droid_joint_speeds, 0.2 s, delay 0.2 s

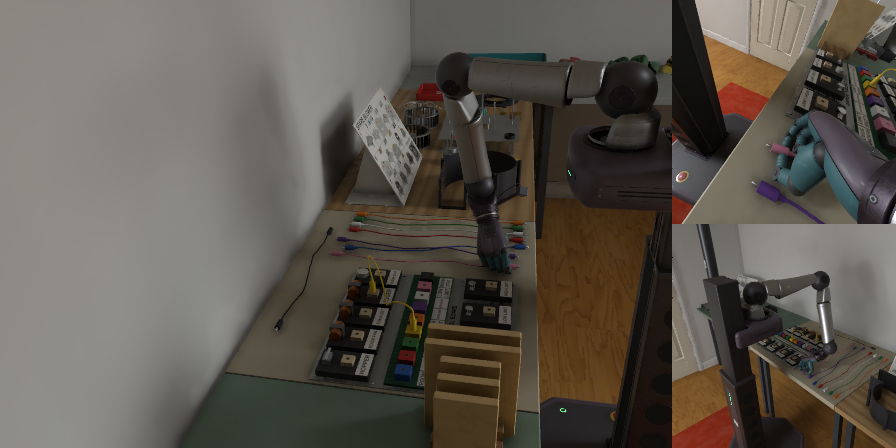R joints 14 89 -23 94 -119 -59 11, 261 -104 -5, -34 -1 -94, -3 100 0, 2, tips 18 32 106, 19 56 107, 6 43 72, -10 40 64, -21 39 58. Torso joints 864. Base. Camera 279 1360 885, 25 -85 -46, -97 -25 -6

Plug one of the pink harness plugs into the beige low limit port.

[-0.01, -0.01, 0.00, 0.02, 0.00, 0.00, 0.00, 1.00, 0.000, 0.000, 0.000, 0.000, 0.000, 0.000, 0.000, 0.000, -0.009, 0.001, -0.001, -0.012, 0.000, 0.003, -0.006, 0.000, 0.000, 0.000, 0.00]
